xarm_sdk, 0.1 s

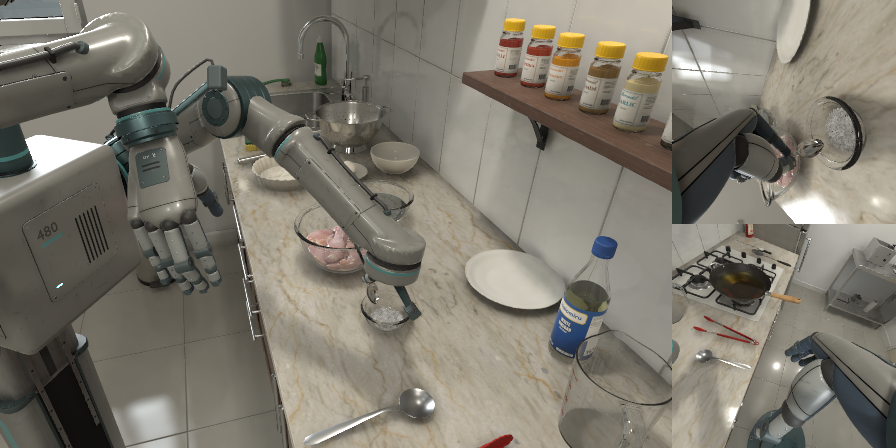R 415 -45 1227, 14 36 -92, 42 -87 -27, 93, tips 15 -10 122, 21 103 119, 4 105 123, -13 105 119, -28 101 98. L 539 239 1000, -62 24 -75, -38 -93 2, 0, tips 16 -42 123, 17 -57 121, 7 -34 72, -8 -29 64, -17 -31 57. Camera 713 -445 1545, -28 80 -52, 94 33 0
right.set_servo_cartesian([415.0, -45.4, 1227.3, -163.6, -16.0, 21.3])
right.set_gripper_position(850)
right.move_thumb(14.8, -9.7, 122.0)
right.move_index(21.3, 103.4, 119.1)
right.move_middle(3.9, 105.1, 122.9)
right.move_ring(-12.6, 105.4, 119.5)
right.move_little(-28.3, 101.5, 98.4)
left.set_servo_cartesian([539.5, 239.2, 999.5, 178.4, 41.6, -23.1])
left.set_gripper_position(0)
left.move_thumb(15.9, -41.6, 123.1)
left.move_index(16.5, -56.9, 121.2)
left.move_middle(7.1, -33.6, 71.5)
left.move_ring(-7.5, -28.9, 63.7)
left.move_little(-17.0, -31.1, 56.5)

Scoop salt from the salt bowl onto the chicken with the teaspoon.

right.set_servo_cartesian([414.5, -45.0, 1227.7, -163.6, -16.0, 21.3])
left.set_servo_cartesian([540.7, 238.7, 983.6, 178.9, 42.0, -22.8])
left.move_thumb(17.2, -53.6, 118.7)
left.move_index(17.4, -49.6, 119.4)
left.move_middle(7.4, -33.0, 70.2)
left.move_ring(-7.8, -29.2, 62.4)
left.move_little(-16.5, -31.1, 57.3)
